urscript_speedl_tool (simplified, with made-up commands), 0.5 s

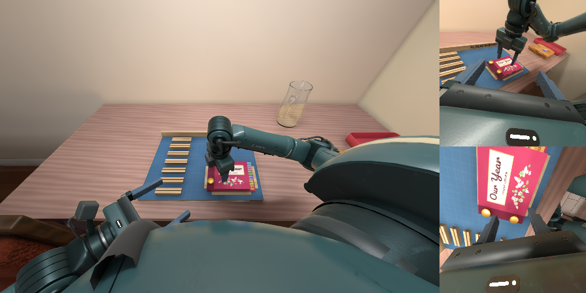R 1 454 307, 1 100 8, 44 7 -90, 62. L -122 349 156, 69 20 70, 72 -1 -70, 110. Base. Head -27 46. Camera 1332, 0 72 69, 100 0 0

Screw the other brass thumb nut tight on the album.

right: speedl(in_tool([0.201, 0.043, -0.066, 0.34, 0.24, -0.54]), a=5)
right: rq_move(93)
left: speedl(in_tool([0.000, 0.000, 0.000, 0.00, 0.00, 0.00]), a=5)
left: rq_move(0)
set_base([0.000, 0.000, 0.000])
set_head([0.00, 0.00])
